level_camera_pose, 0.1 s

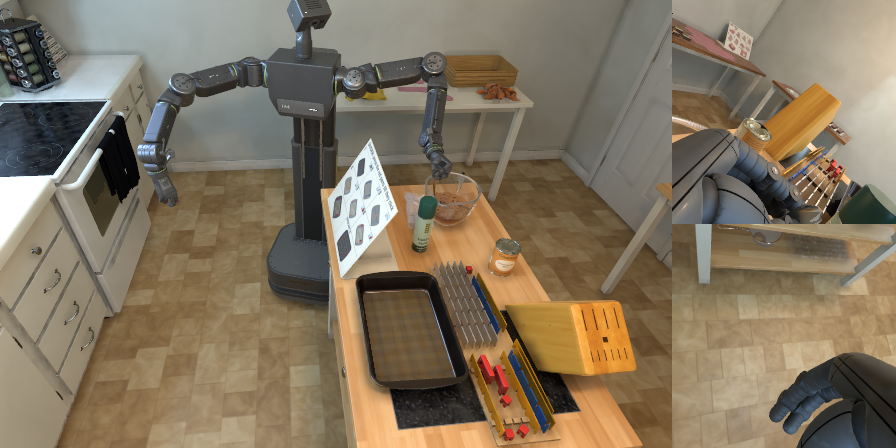R -600 944 1254, -38 85 36, 64 52 -57, 30, tips 13 18 105, 20 60 105, 5 61 105, -8 34 55, -18 33 50. L 368 793 1220, -52 20 -83, -85 -3 53, 0, tips 9 -35 102, 20 -41 105, 5 -44 105, -9 -36 47, -18 -36 43. Base. Camera 1894, 2 64 77, 100 -3 0
R350736564462585536564552443030t500500500i500500500m500500500r500500500l500500500 L592698555448520417415497553000t500500500i500500500m500500500r500500500l500500500 B500500500

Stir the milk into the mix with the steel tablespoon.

Rm500499501 L598698545448520417415497553000t505468480i493522486m498516490
